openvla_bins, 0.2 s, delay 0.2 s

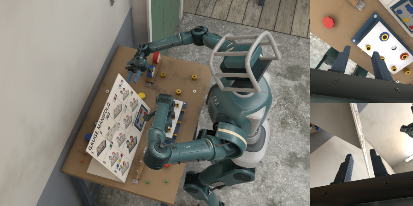R -115 -108 1974, -27 81 -51, 83 -8 -56, 36. L 43 104 1840, 1 53 85, -19 -83 52, 46. Base. Camera 1784, -1 -53 -85

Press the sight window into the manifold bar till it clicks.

124 140 121 128 128 128 82 128 128 128 128 128 128 106 128 128 128
